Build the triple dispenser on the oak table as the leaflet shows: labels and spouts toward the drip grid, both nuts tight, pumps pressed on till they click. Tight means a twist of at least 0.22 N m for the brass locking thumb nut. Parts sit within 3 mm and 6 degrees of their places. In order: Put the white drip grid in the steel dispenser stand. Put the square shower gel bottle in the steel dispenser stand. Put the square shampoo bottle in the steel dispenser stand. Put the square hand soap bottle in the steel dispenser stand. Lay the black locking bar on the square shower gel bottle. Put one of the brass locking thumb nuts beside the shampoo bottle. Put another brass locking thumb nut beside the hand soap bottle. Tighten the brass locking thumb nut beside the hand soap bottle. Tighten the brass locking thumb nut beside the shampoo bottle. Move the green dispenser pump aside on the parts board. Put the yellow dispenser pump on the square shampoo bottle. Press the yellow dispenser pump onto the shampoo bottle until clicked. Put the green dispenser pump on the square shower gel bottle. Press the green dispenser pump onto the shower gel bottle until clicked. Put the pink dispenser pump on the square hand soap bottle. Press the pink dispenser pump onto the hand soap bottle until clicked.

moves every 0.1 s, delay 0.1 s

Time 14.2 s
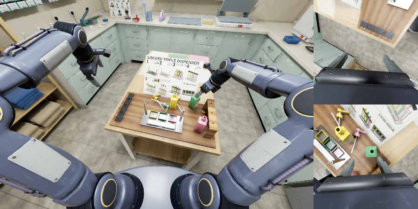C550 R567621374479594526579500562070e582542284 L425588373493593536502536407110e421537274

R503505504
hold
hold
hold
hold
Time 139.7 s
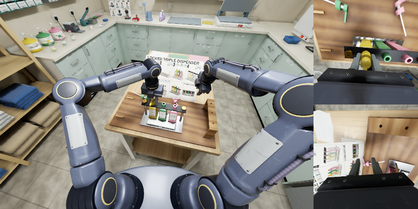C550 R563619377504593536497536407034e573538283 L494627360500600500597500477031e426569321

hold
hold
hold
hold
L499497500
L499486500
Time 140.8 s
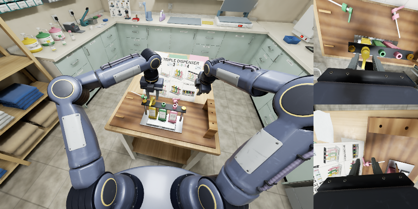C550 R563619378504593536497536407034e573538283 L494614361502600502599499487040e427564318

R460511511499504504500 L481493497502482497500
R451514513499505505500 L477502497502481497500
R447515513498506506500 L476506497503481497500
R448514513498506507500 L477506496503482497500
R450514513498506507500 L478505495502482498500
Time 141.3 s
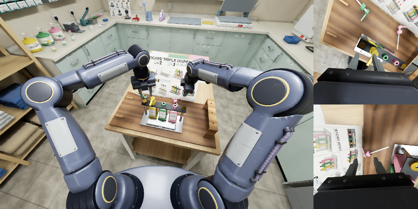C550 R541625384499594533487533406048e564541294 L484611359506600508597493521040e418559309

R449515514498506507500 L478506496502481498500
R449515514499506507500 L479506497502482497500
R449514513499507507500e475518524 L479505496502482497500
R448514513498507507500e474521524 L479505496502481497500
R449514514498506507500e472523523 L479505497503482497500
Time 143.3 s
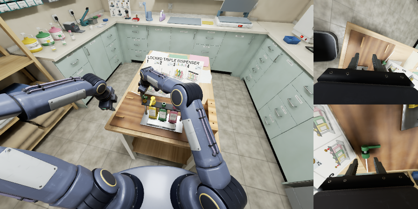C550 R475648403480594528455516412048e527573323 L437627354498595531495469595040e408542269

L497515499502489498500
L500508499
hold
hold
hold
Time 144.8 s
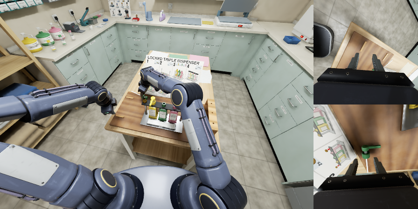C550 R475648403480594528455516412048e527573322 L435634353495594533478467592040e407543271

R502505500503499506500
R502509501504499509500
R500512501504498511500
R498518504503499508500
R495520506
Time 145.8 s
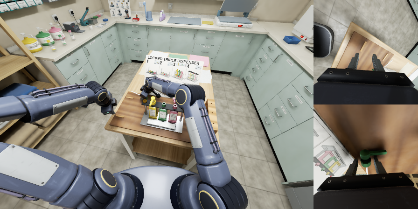C550 R472661407465588533455515412048e532578327 L435634353495594533478467592040e407543271

R502499499500500500460
R501499499500500500460
R501499499500500500460
hold
R501499499500500500460
R501499499500500500468
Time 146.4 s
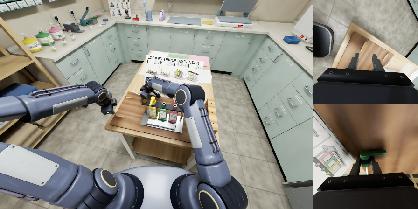C550 R473661407465588533455515412030e532579327 L435634353495594533478467592040e407543271

hold
hold
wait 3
R501486499
R501472499501499499500
R502463499503495493500
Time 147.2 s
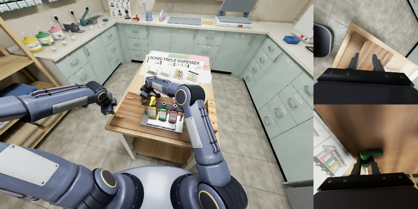C550 R473659407465588532455515412027e532578326 L435634353495594533478467592040e407543271

R503461499504491488500
R503461499505490486500
R503463499506490486500
R503464500506489485500
R503465500505489485500
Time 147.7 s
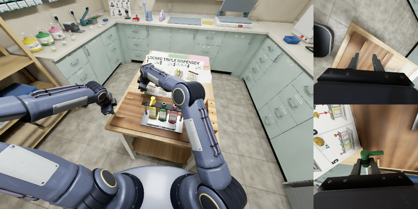C550 R474639407478591535473529408027e527570321 L435634353495594533478467592040e407543271

R504468500505490486500
R504468500506490486500
R504468499506490486500
R504469497505489485500
R506470495505489485500
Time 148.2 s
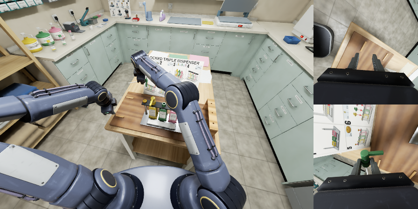C550 R475621408495590542501542409027e521568317 L435634353495594533478467592040e407543271

R507471494506490486500
R510471491506490486500e502483488
R512473488505490486500
R513477484505489486500
R514480481506489485500
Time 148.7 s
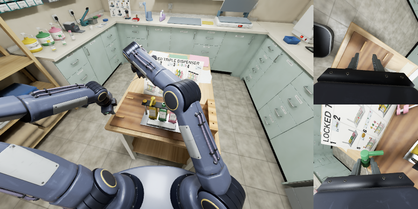C550 R480605403511584553534547418027e520557308 L435634353495594533478467592040e407543271

R516483479506490485500
R517486479505490486500
R518489478505490486500
R518491477505490486500
R518493476505490486500
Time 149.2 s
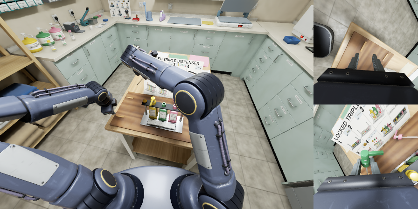C550 R487598394520575563559542431027e525546296 L435634353495594533478467592040e407543271

R518493475505490486500
R518494474506489485500
R519494474506489485500
R519494474505490486500
R519493474505490486500
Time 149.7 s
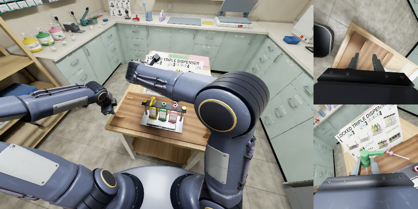C550 R496595381524561576581529450027e533536281 L435634353495594533478467592040e407543271

R519493473505490486500
R519493472505490486500
R520493471505491486500
R520495471505491487500
R516500476504493490500
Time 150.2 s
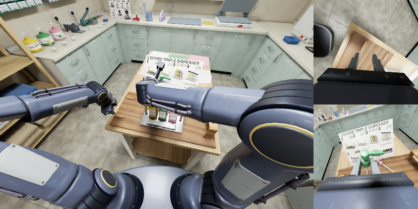C550 R506592367523547585595510469027e545531268 L435634354495594533478467592040e407543272

R511505484503496493500
R505504492501498496500
R502501497
hold
hold
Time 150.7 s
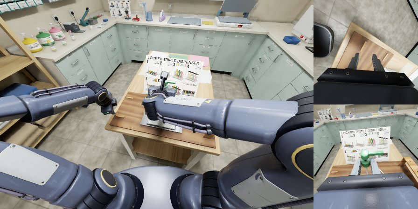C550 R511593359521540589597500477027e551530264 L435634354495594533478467592040e407543272

hold
R500503499501500500500
R500507498
R500509498501500500500
R500510498
R501513499
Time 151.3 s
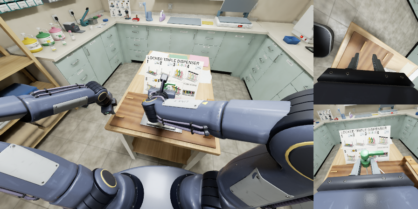C550 R511596359521539589597500477027e548530265 L435634354495594533478467592040e407543272

R501515499
R501521499
R500527499
R501534499
R501537498
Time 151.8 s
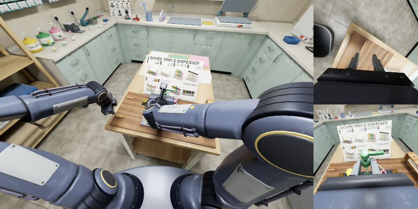C550 R511606359521539590597500477027e542531268 L435634354495594533478467592040e407543272

R501535498
R501532498
R501524499
R501515499
R501507499
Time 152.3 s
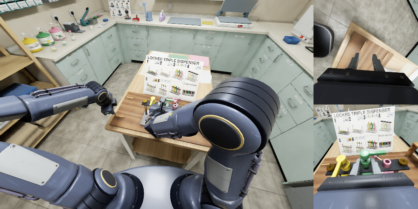C550 R511624359521539590597500477030e529535276 L435634354495594533478467592040e407543271

hold
hold
R501500499500500500511
hold
hold
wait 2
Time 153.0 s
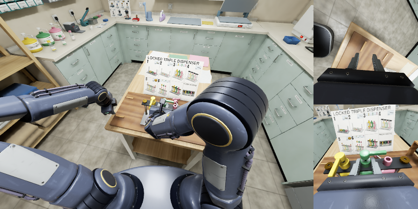C550 R511626359521539590597500477033e527536277 L435634354495594533478467592040e407543272

hold
R500496492
R497490481
R500488472498502503500 L508496499499501501506
R510489470494505507500 L520491499498503501500e498504508
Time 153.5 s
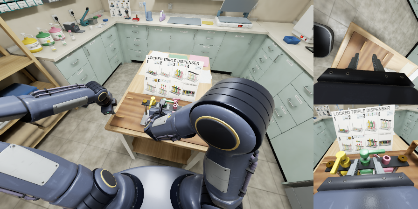C550 R510624355521539589597500477042e529535274 L435634353495594533478467592040e407543271

R520493475491507510500 L533485501497504500500
R525497481489509512500 L543480502496505500500
R526499486489510512500 L548478502495507501500
R525499487489509512500 L549478501495508501500
R524498487488509512500 L551477501494508500500
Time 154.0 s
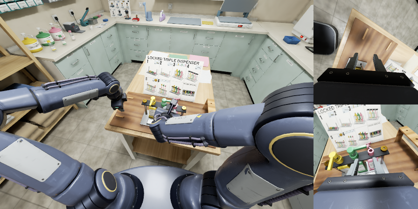C550 R520621343524559577591513462042e553530265 L455625355497597526488474596046e409546283

R524499487488510512500 L551477501494508500500
R523499488489510512500 L549478502494509501500e519511538
R521499488489509512500 L548478501494509501500e523512537
R521498487489509513500 L550477501494509500500
R522498487489509512500 L549478501494508500500
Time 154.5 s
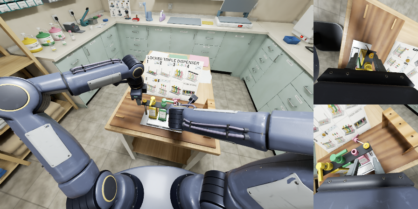C550 R531620337520577560580522444042e568531259 L479614356499599516503484599046e418550299

R522498487489509512500 L549478501494508500500
R522498487489510512500 L549477502494508500500
R522498486489510512500 L544488501495508500500
R523497486489509512500 L535506500495507501500
R521497487490508510500 L522520500496505501500
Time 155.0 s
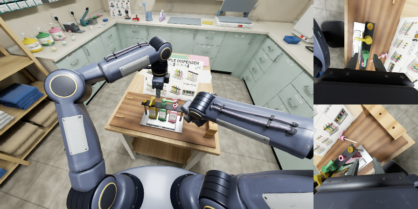C550 R543620330509591540563526427042e582535250 L505603357500600504518496598046e438555313

R518497489492506508500 L510526500498503500500e505513512
R511498492495504505500 L501520499499502499500e496509508
L498509499500501499500e496505503
R500499498
hold
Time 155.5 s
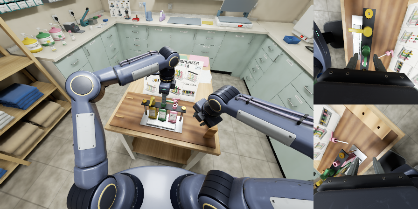C550 R551619326500596528552524418042e587538244 L511613357500600500524500597046e443560319

hold
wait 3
R499500499 L499500499
R498500499 L498500499
hold
hold
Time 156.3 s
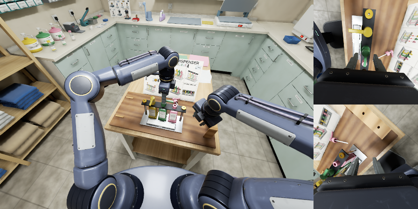C550 R551619326501596528552524418042e587538245 L510613357500600500523500597046e442560319

hold
L498510499500499500500
L497521500
L497524500500499500500
L499520499
L499518499
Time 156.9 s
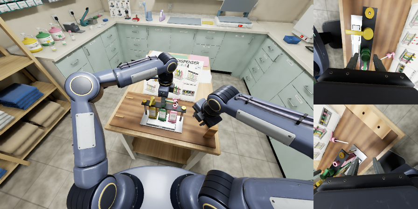C550 R551619326500596528552524418042e587538245 L510620358500600500522500597046e441562320

L499516499
L499510499
hold
hold
L500499499500500500460
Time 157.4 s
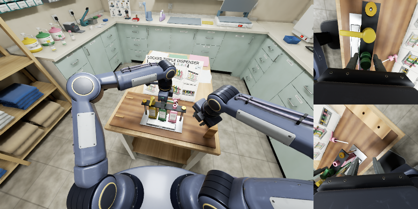C550 R551619326500596528552524418042e587538245 L510627358500600500522500598046e440563321

L500499499500500500460
L499499499500500500460
L499499499500500500460
L499499499500500500490
L500499499500500500490
L500499499500500500490
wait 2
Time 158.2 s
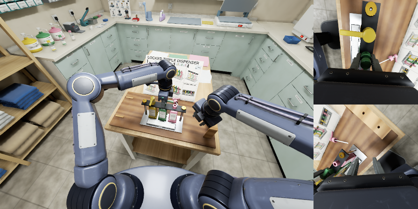C550 R551619326500596528552524418042e587538245 L510627358500600500522500598031e441563321

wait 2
L499500499500522500500
L499500499500544500500e495511508
L499499499500552500500
L499499499500553500500
L500499499500552499500e496512507
